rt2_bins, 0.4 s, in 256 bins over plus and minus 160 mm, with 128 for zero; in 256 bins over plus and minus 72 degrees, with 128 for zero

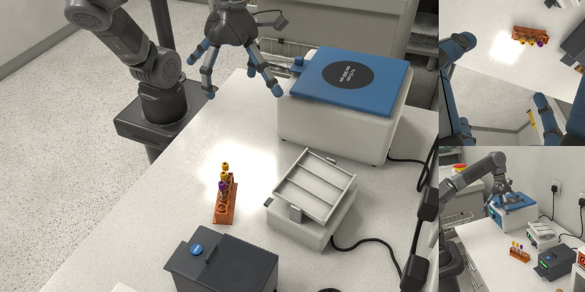R 384 -191 1171, 1 -17 -99, -23 -96 16, 108, tips 0 -65 147, 115 0 129, 0 59 147, -115 0 129. Camera 723 -769 1628, -40 61 -69, 87 48 -9

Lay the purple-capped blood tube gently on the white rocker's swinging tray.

0 134 106 97 118 143 174 122 128 136 128 128 128 128 128 117 128 128 128 128
